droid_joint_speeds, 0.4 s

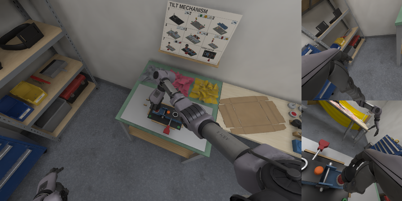R joints 41 14 42 44 -99 -113, 529 -318 869, 0 0 -100, -24 97 0, 49, tips 15 15 124, 23 78 125, 5 78 125, -11 40 66, -27 37 59. L joints -5 14 106 11 -63 4, 456 339 889, 0 0 -100, -100 0 0, 96, tips 15 12 123, 26 -105 124, 5 -106 125, -16 -106 122, -40 -102 103. Torso joints 571. Base. Head -36 60. Camera 214 -39 1668, 41 -29 -87, -58 -81 0

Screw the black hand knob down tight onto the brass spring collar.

[-0.67, 0.16, 1.10, 0.34, 0.53, 1.47, 0.66, 0.000, 0.012, -0.002, -0.001, -0.004, -0.002, 0.000, -0.004, -0.002, 0.000, 0.000, 0.000, 0.000, 0.000, 0.000, 0.00, 0.00, 0.00, 0.00, 0.00, 0.00, 0.00, 0.000, 0.000, 0.000, 0.000, 0.000, 0.000, 0.000, 0.000, 0.000, 0.000, 0.000, 0.000, 0.000, 0.000, 0.000, 0.000, 0.000, 0.000, 0.000, 0.00, 0.00]
